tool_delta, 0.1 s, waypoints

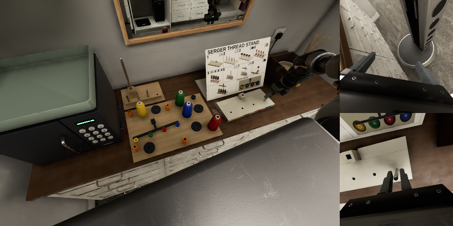R 582 649 539, -6 98 16, 94 0 35, 20. L -214 710 -78, 65 75 17, -39 51 -77, 110. Base. Head -22 57. Camera 1620, 0 84 54, 100 0 0

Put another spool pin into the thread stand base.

R521472443499496510500 L500500500500500500500 B500500500 E505499
